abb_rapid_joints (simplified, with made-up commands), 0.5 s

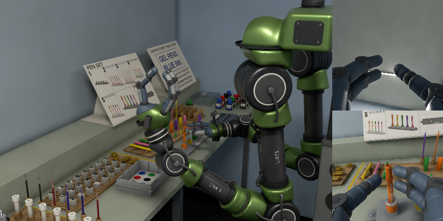R joints 21 -17 120 80 -70 20, 543 -218 965, 99 13 -11, 13 -99 1, 16, tips 0 -17 146, 12 16 147, -12 16 147. L joints 39 -17 142 -18 29 42, 276 387 1348, -22 2 97, 95 23 21, 16, tips 0 17 145, 12 -16 146, -12 -16 147. Torso joints 575. Base. Camera -247 1141 1545, 53 -79 -30, -83 -56 0
T_ROB_R: MoveAbsJ [20.9,-16.8,120.3,79.6,-70.5,20.1], v10, fine, tool0;
T_ROB_R: g_MoveTo 15.7;
T_ROB_R: Set_thumb [0.0,-17.0,145.6];
T_ROB_R: Set_index [11.5,15.8,146.9];
T_ROB_R: Set_middle [-11.5,15.8,146.9];
T_ROB_L: MoveAbsJ [39.2,-16.6,142.2,-18.4,29.0,41.6], v10, fine, tool0;
T_ROB_L: g_MoveTo 16.0;
T_ROB_L: Set_thumb [0.0,17.2,145.0];
T_ROB_L: Set_index [11.5,-15.8,146.4];
T_ROB_L: Set_middle [-11.5,-15.9,146.6];
Set_torso [575.1];
Set_base [0.0,0.0,0.0];

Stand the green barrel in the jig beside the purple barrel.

T_ROB_R: MoveAbsJ [9.1,17.0,117.4,49.2,-101.8,88.2], v300, fine, tool0;
T_ROB_R: g_MoveTo 15.5;
T_ROB_R: Set_thumb [0.0,-17.1,145.5];
T_ROB_R: Set_index [11.5,16.0,146.8];
T_ROB_R: Set_middle [-11.5,15.5,146.8];
T_ROB_L: MoveAbsJ [39.3,-16.6,142.1,-18.5,29.0,41.7], v10, fine, tool0;
T_ROB_L: Set_thumb [0.0,17.4,145.1];
T_ROB_L: Set_index [11.5,-16.1,146.5];
T_ROB_L: Set_middle [-11.5,-16.1,146.7];
